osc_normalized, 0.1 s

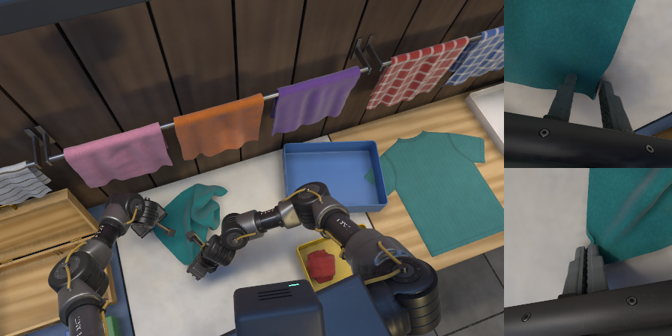R 384 107 29, 12 49 -86, 61 -72 -32, 2. L 571 184 23, 14 6 -99, -40 91 0, 30. Camera 111 17 1284, 38 -17 -91, -39 -92 0

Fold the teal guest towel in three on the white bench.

[0.000, 0.000, 0.000, 0.000, 0.000, 0.000, 0.99, 0.005, -0.013, 0.006, 0.008, -0.017, -0.001, 0.34]
